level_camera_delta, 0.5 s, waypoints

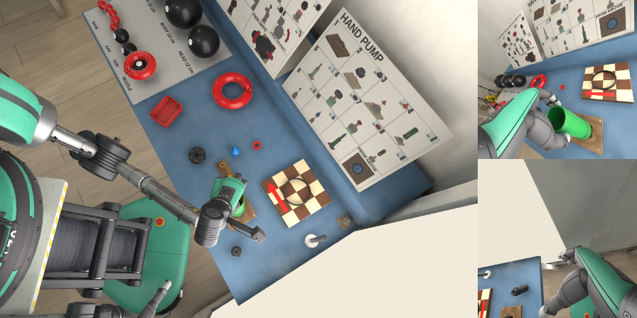R -164 818 -111, 57 65 50, 13 52 -84, 96, tips 15 -12 123, 21 106 124, 4 106 125, -13 107 122, -28 104 102. L -11 837 154, 2 100 -1, -32 0 -95, 57, tips 15 -11 124, 24 -82 126, 6 -82 125, -10 -41 66, -21 -39 59. Camera 1759, 0 95 31, 100 0 0

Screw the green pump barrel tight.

R500500500500500500500t500500500 L498500499500473501501t500500500i500500500m500499500l500500500
